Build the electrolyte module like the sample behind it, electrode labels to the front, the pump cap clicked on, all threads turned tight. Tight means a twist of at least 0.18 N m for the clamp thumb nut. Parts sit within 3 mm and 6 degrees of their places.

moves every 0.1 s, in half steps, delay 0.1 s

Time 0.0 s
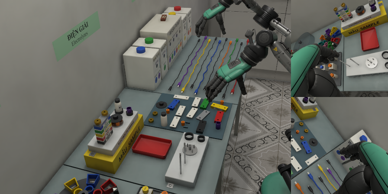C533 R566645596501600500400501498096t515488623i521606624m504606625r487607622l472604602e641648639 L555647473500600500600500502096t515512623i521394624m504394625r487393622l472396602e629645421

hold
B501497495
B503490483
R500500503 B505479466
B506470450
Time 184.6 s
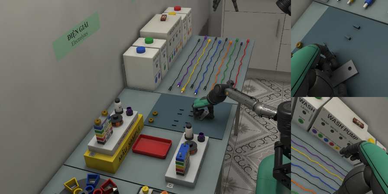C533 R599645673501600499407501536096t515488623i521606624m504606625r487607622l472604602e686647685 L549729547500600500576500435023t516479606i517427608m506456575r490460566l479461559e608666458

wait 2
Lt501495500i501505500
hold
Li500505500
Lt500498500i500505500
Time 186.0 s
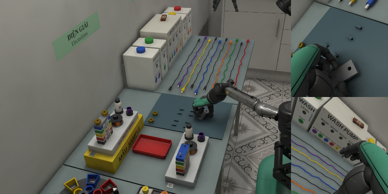C533 R599645673501600499407501536096t515488623i521606624m504606625r487607622l472604602e686647685 L548724545500600500577500436014t517474607i517434608m506456569r490460561l479461556e609666456

L469432423500492500500i501509496m500500497r500500497l500500498
L461426402500490500500
L457424391500488500500m500500497r500499497l500499498
L457424388500488500500
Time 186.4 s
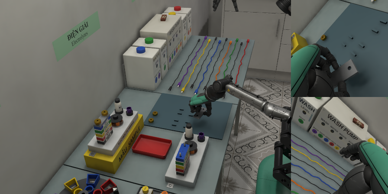C533 R599645673501600499407501536096t515488623i521606624m504606625r487607622l472604602e686647685 L542712529500600500580500440014t518474607i517434608m506456567r490460559l479460554e616665451

L455432384498488499500t500493497i502509496m500500497l500499498
L453444380498486499500
L450456374500486500500m500499498r499499499l500499499
L450462372500486500500
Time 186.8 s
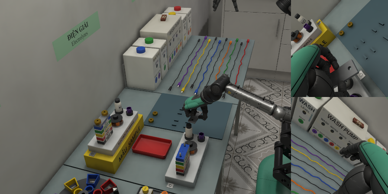C533 R599645673501600499407501536096t515488623i521606624m504606625r487607622l472604602e686647685 L533699505500600500586500448014t518474607i518434608m506456563r490459557l479459552e622666447

L450466372500486500500
L450472372499486502500r500498499
L452484379499486502500
L456498392497488500500
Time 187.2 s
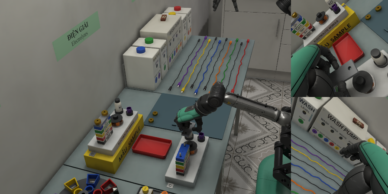C533 R599645673501600499407501536096t515488623i521606624m504606625r487607622l472604602e686647685 L522692475500600501591500458014t518474607i518434608m506455563r490457556l478458551e622665447

L464508416497490500500
L476512442
L486510467499496502500
L493504486
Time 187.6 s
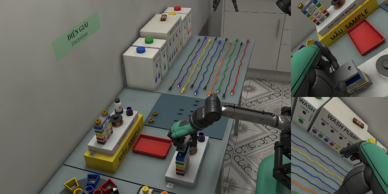C533 R599645673501600499407501536096t515488623i521606624m504606625r487607622l472604602e686647685 L516694461500600500593500462014t518474607i518434608m506455563r490457556l478458551e619665449

hold
hold
hold
hold
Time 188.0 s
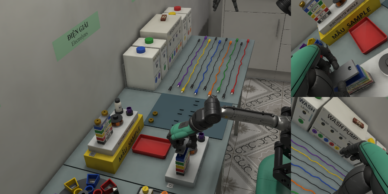C533 R599645673501600499407501536096t515488623i521606624m504606625r487607622l472604602e686647685 L516694461500600500593500463014t518474607i518434608m506455563r490457556l478458551e619665449

hold
L502500501
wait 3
L501500498498500499500
L501500498497500497500
L501504498
